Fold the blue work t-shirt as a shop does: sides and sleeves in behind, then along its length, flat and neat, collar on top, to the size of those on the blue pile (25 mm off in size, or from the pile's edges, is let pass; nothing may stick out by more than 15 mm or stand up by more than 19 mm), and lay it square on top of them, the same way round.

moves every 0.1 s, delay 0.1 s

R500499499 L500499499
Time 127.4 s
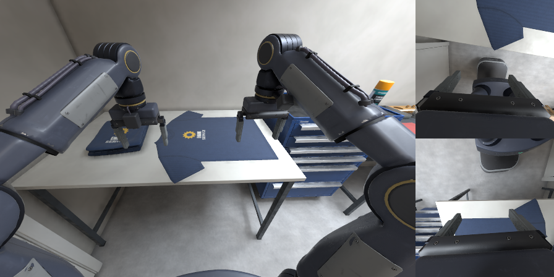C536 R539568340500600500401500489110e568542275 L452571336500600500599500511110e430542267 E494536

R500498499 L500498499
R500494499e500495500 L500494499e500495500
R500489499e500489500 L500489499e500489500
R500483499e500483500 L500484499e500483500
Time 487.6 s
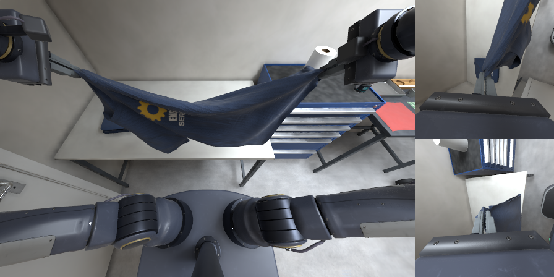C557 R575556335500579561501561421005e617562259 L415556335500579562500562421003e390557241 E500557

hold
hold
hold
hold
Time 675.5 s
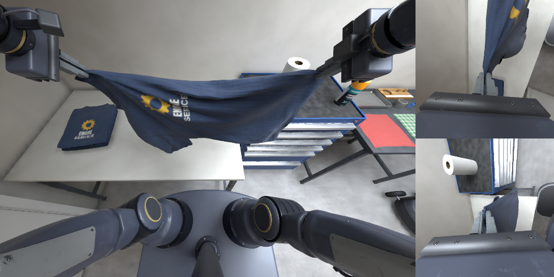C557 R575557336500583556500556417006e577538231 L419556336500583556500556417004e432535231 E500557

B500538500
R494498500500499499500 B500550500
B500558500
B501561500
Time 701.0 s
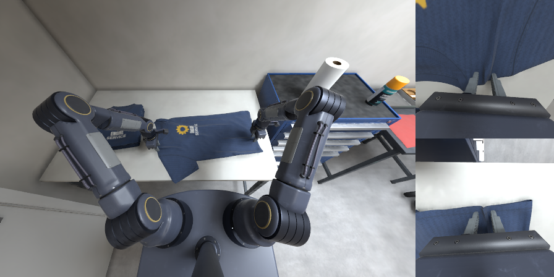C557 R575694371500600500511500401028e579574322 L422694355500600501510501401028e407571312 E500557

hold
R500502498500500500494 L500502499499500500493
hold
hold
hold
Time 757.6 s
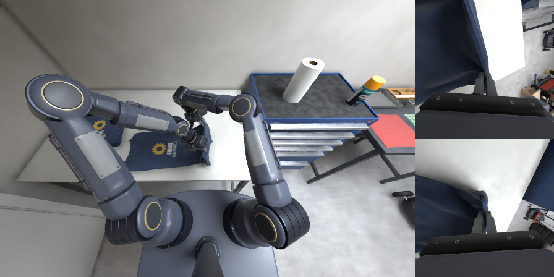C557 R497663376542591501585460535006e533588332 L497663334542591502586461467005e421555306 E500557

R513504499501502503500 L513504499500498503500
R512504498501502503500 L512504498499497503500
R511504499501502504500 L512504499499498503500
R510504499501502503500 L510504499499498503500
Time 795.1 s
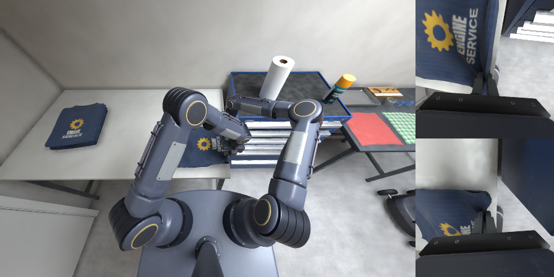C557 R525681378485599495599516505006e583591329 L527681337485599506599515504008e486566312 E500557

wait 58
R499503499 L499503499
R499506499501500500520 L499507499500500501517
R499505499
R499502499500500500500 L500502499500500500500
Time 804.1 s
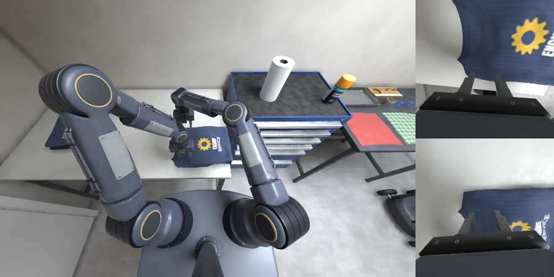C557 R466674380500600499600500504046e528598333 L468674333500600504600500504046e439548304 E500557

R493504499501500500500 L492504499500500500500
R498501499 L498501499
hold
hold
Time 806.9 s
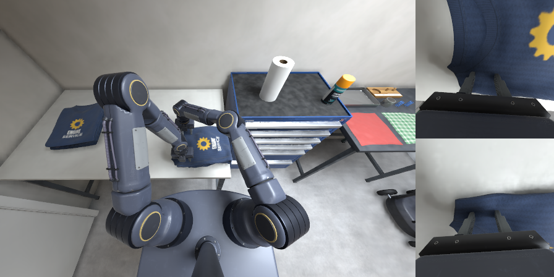C557 R466692381501600500600499503046e523609334 L468693333500600504600499503043e449559318 E500557

hold
hold
hold
hold
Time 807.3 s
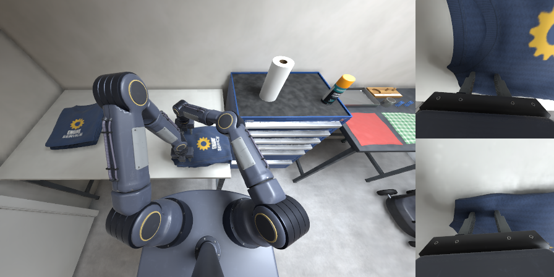C557 R466692381501600500600499503044e523609334 L468693333501600504600499503043e449559318 E500557

hold
R500505498500500502494 L500505499500500502495
hold
L500504499500500501495
hold
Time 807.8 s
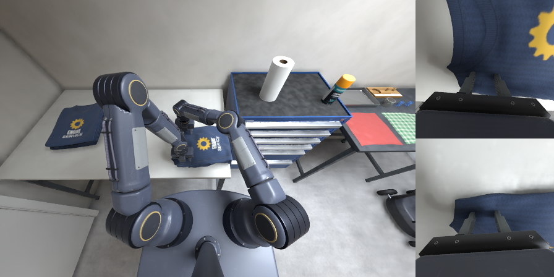C557 R466692381501600500600499502044e523609334 L468693333501600504600499503043e449559318 E500557

hold
L498504499499500502497
L498505499499500502490
hold
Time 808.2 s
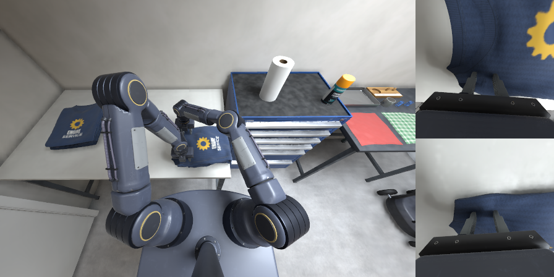C557 R466692381501600500600499502038e523609334 L468693333502600504600498503036e448559318 E500557

L497504498500500502509
hold
hold
hold
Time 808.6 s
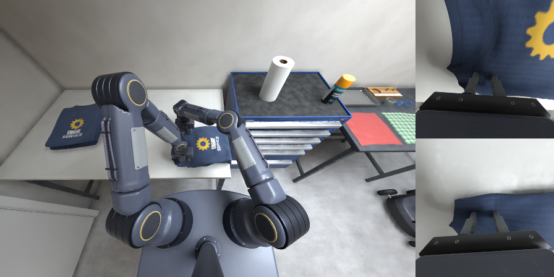C557 R466692381501600500600499502038e523609334 L468693333502600504600498503029e448559318 E500557

R499506498500499501493 L499505499500500502494
hold
hold
R499506498499500501504
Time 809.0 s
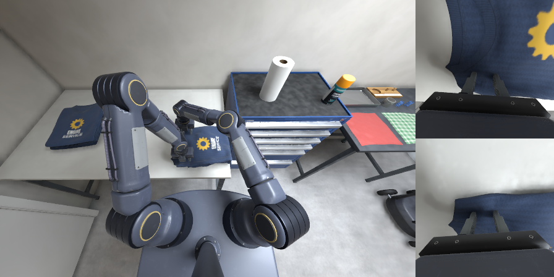C557 R466692381501600501600499503038e523609334 L468693333501600504600499503038e448559318 E500557

R499506498499500501494 L498505499500500502493
hold
hold
hold
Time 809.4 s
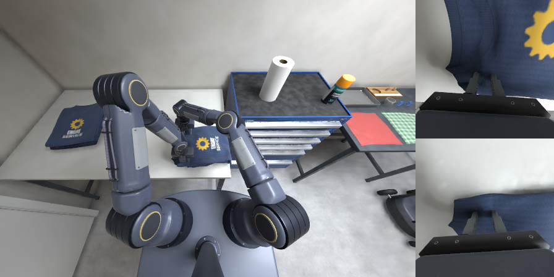C557 R466692381501600500600499503033e523609334 L468693333501600504600499503026e449559318 E500557

hold
hold
R498506498500500502493 L497505498499500501494
hold
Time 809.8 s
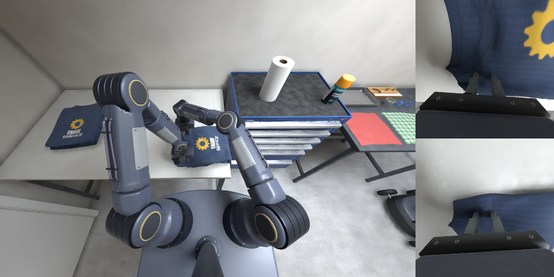C557 R466692381501600500600499503021e523609334 L468693333501600504600499503026e449559318 E500557

hold
hold
R499506498500500501492 L497505499500500502492
hold
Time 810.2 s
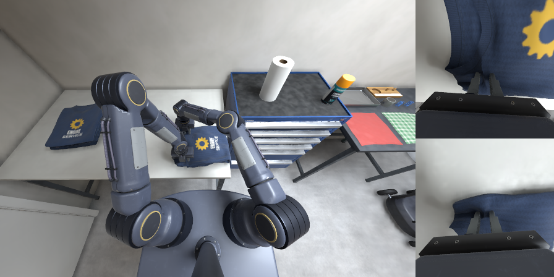C557 R466692381501600500600499502014e523609334 L468693333502600504600498503015e447559318 E500557

R499506498500499501493 L497505498500500502493
R498506498500499501493 L497505498500500502493
hold
hold
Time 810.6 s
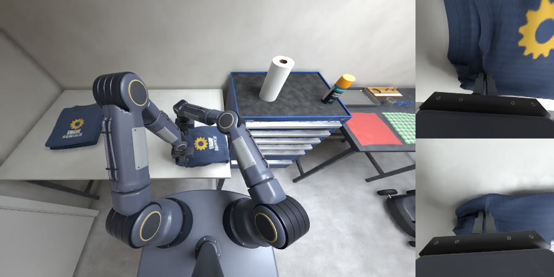C557 R466692381500600501600500503004e523609334 L468693333501600504600499503005e448559318 E500557

hold
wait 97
R499503498 L497502498
R499500498 L497499498
R498496498e502501501 L497495498499500501495
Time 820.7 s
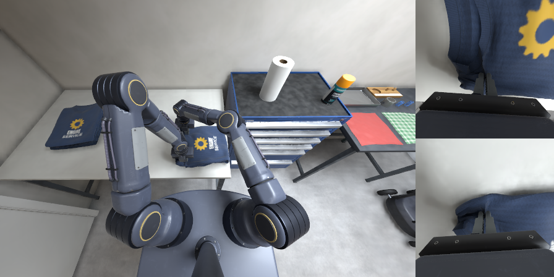C557 R466692381500600500600500503004e523608334 L468692333501600504600499503004e449559318 E500557

R498491498e501499501 L497491498
R498487498500500500495e500497500 L497487498500500501500
R497484498e499495499 L497485498
R496484499500500502500e499492499 L497485499500500501500
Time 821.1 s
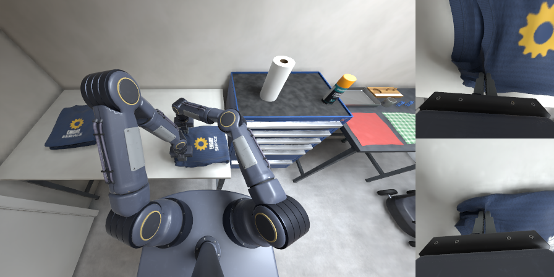C557 R465688380500600500600500503003e524607334 L467688333500600503600500503004e446556315 E500557

R496485499500500503500e500492500 L495486499500500502500
R495486499500500503500e501495500 L495486499500500503500
R494486499500500503500 L494486499500500503500
R493487499500500503500 L493487499500500503500
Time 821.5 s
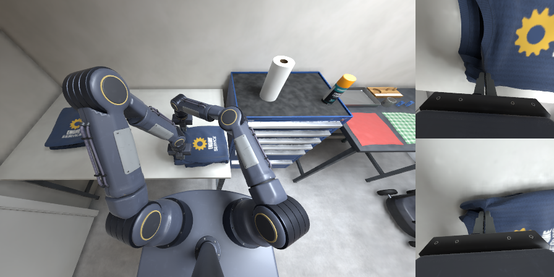C557 R463682380497600500600503503002e525604334 L465682333497600503600503503002e442552310 E500557

R493489499500500503500 L493490499500500503500
R494492499 L495492499
R496493500 L496494499500500502500
R498496499500500501500 L498497499
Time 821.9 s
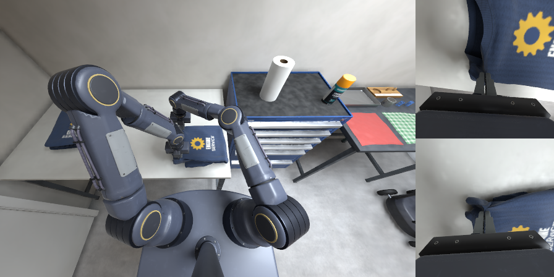C557 R460678381494600500600506503002e524602333 L462678333494600503600506503002e440549307 E500557

hold
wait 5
L500500499
hold
hold
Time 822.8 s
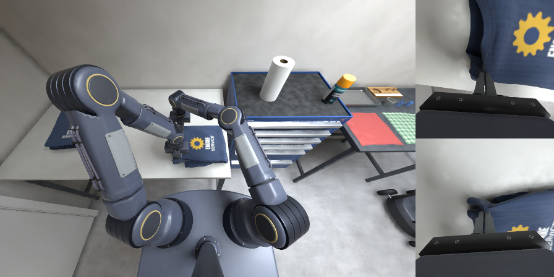C557 R460678381493600500600507503002e524602333 L461678333493600503600507503002e440549306 E500557

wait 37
R496506499 L496505499
R492513499 L492512499
R492519499500500498500 L492519498500500498500
R496520499501500496500 L496522498500500496500
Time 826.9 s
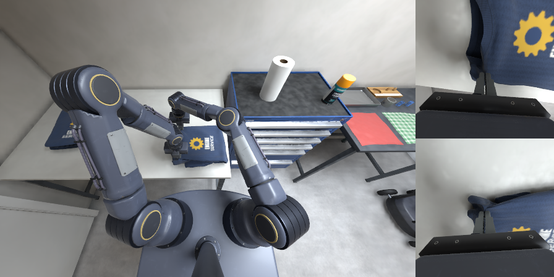C557 R458680381493600499600507503002e522605333 L460680333493600503600507503002e440550308 E500557

R501521499501500495500 L500521499500500496500
R504519499501500496500 L504518500500500496500
R505515499500500496500 L505515499500500495500
R503511499500500496512 L503511499501500495512
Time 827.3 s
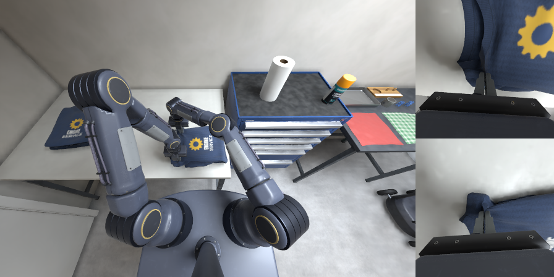C557 R458689381499600500600501503002e516611331 L459689333499600503600501503002e441556314 E500557

R502507498500500497500 L502506499
R500503499500500498532 L500503499500500499532
R497501499 L497501499
R491501499500500500538 L491501499500500500540
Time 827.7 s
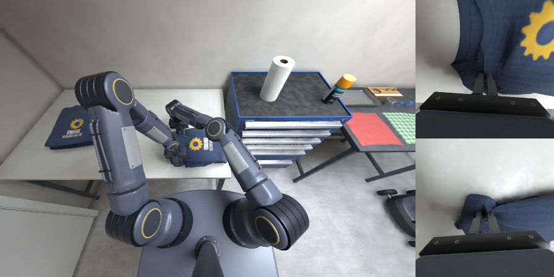C557 R458692381504600500600496503020e512615329 L460692333503600504600496503013e440559316 E500557

R488500499 L488500499500500500530
R488500498501500500522 L487500499500500500528
R490500497 L489500499
R494498497500500501500 L493498499
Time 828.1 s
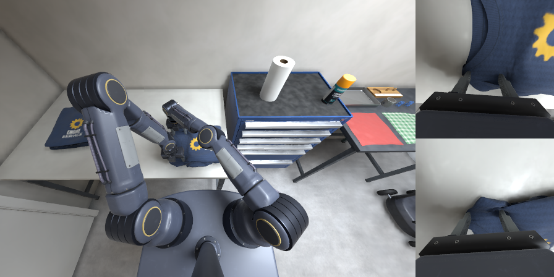C557 R454692381504600500600496503070e504620324 L455693333504600503600496503070e435559316 E500557

R497492497 L496492499
R499485499 L499485499
R501477499501500499500 L502478499e482488483
R503472499500500498500 L503473499500500499500e479486479
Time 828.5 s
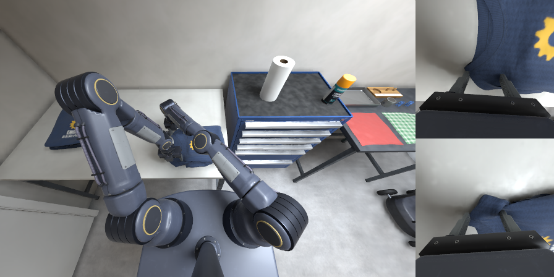C557 R451690380503600500600497503070e500622320 L453690332504600503600496503070e432557312 E500557

R506470499e509478508 L505471499e484486478
R507473498 L507473499
R507482499 L506483499
R504493499
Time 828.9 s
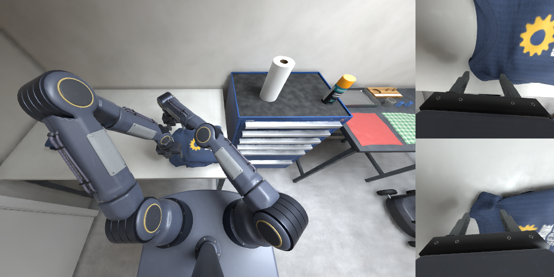C557 R453679381505600500600495503070e504613324 L454679333505600503600495503070e426551304 E500557

L501499499
R501499498
hold
hold
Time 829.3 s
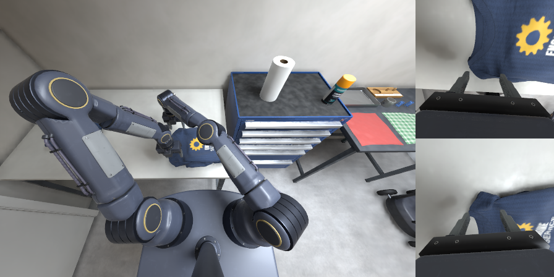C557 R453677381505600500600495503070e505611324 L455677332505600503600495503070e425550302 E500557

hold
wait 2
R502500498
hold
hold
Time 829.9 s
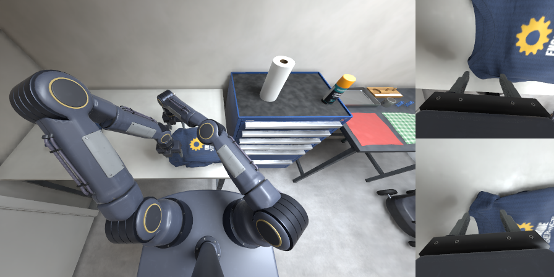C557 R453677381505600500600495503070e505611325 L455677332505600503600495503070e425550302 E500557

hold
R506499498500500500504 L506499500501500500504
R512499497500500500510 L512500502501500500509
R519498496500500501500 L518500503
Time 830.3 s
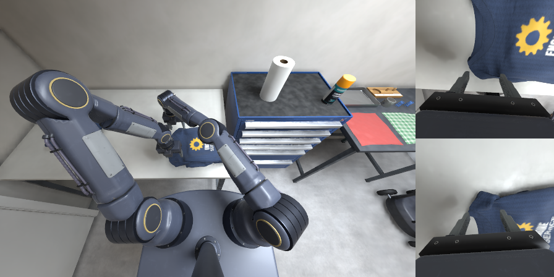C557 R454677380505600500600495503070e507610326 L456677333505600504600495503070e426550303 E500557

R522499496499500502509 L522499504501500501517
R525499496 L524499504501499502500
R527499495499500501509 L526500504501499502508
R529499496499500501500 L528500504
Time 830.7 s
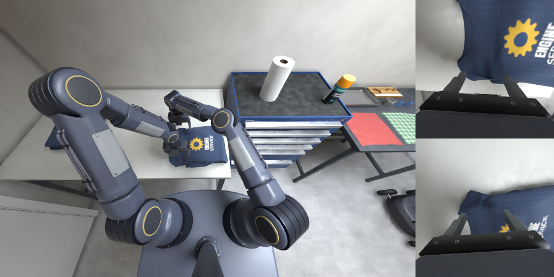C557 R462677379504600499600496503087e519602331 L464677334504600505600496503087e432551306 E500557

R530500496499500502508e535491509 L529500504501500501509
R529501497499500502500e533495508 L528500504501500502500
R528501498499500502506 L528501503501501502506
R526501499499500501500 L527502502501501501500
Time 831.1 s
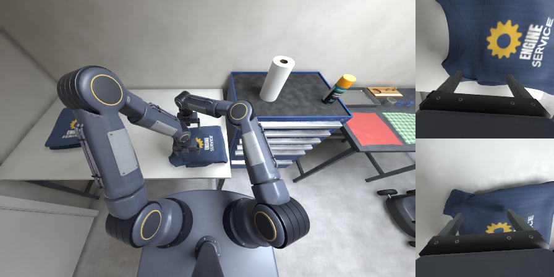C557 R474678378502600498600498503104e534597335 L475678337501600506600499504104e442551309 E500557

R524502500499500501500 L524502501501500501500
R520505500 L520505501
R518509500 L517509501
R513509500 L513510500
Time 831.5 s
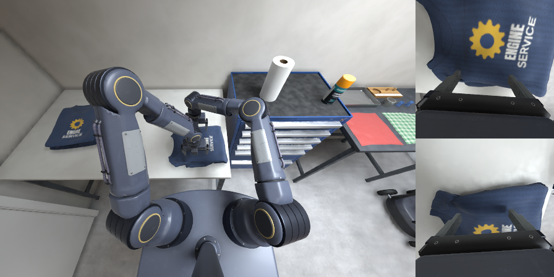C557 R484679378500600497600500503110e543595336 L485679338499600507600500503110e451553312 E500557

R510508500 L510508500
R506504500 L506504500
L502502499
hold
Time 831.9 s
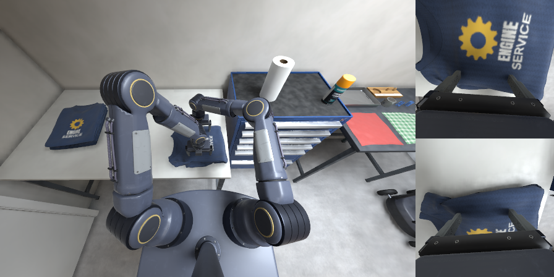C557 R488683379500600497600500503110e546596336 L489683338500600507600500503110e456556314 E500557

hold
L500499499
hold
R499499499
R498499500 L500498499
hold
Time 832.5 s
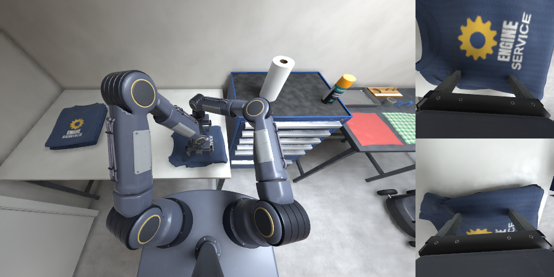C557 R488683379500600497600500503110e546596336 L489683338500600507600500503110e456556314 E500557

hold
hold
R501502499 L500502499
R501504499 L500504499
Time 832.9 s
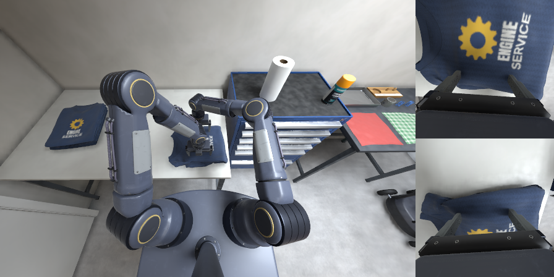C557 R487683379500600497600500503110e546597336 L489683338500600507600500503110e456556314 E500557

R501506499 L500507500
R500508499 L500508500
R500510499 L500509499
R500510499 L500509499e503508506
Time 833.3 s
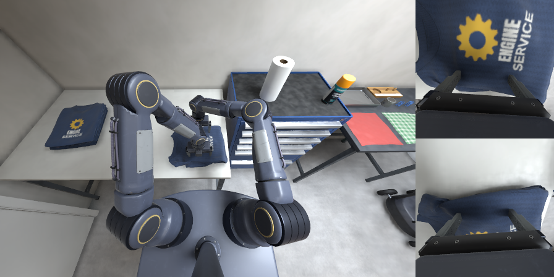C557 R487686379500600497600500503110e546598337 L489686338500600507600500503110e457557315 E500557

R500509499 L500510499e503508506
R500508499 L500509499e504507506
R500507499 L500507499
R500505499 L500505499
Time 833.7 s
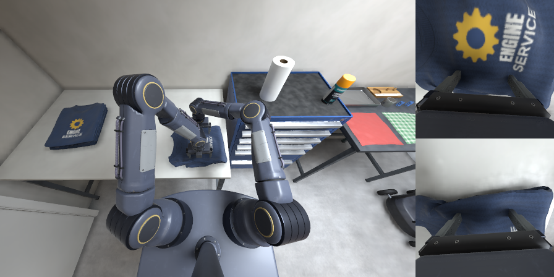C557 R487690379500600497600500503110e545600337 L489690338500600507600500503110e459560317 E500557

R500503499 L500503499
hold
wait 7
R501501499 L500501499
R501502499 L500502499
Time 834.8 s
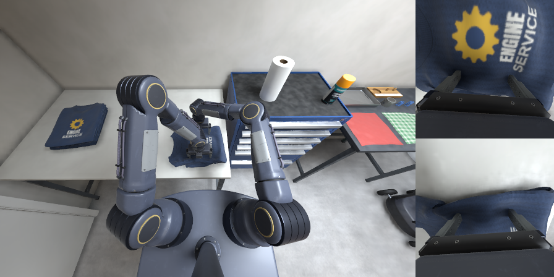C557 R487691379500600497600500503110e545601337 L489691338500600507600500503110e460561318 E500557

R500503499 L500503499
R500503499 L500503499
hold
L500502499
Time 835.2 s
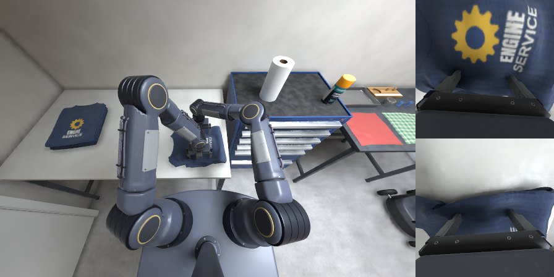C557 R487691379500600497600500503109e545602337 L489692338500600507600500503110e461561319 E500557

hold
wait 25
R498502499 L497502499
R496502498 L495502499
R493502498 L492501499
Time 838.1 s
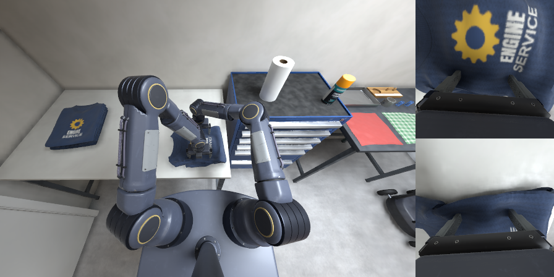C557 R487691379500600497600500503110e544602338 L488692338500600507600500503110e461562319 E500557

R490502498 L490501499
R488502499 L488502499
R487502498 L486501499
R486502498 L485501499
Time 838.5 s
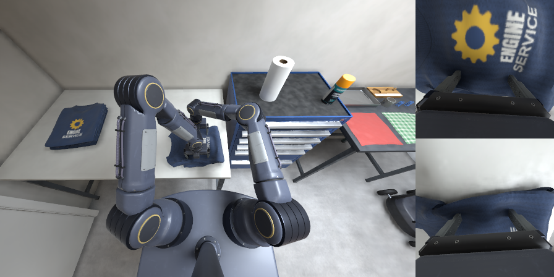C557 R483691379500600497600500503110e541603337 L485692338500600507600500503110e458561319 E500557

R485502498 L484502499
R485502499 L485502499
R484502498 L484501499
R485502498 L484501499
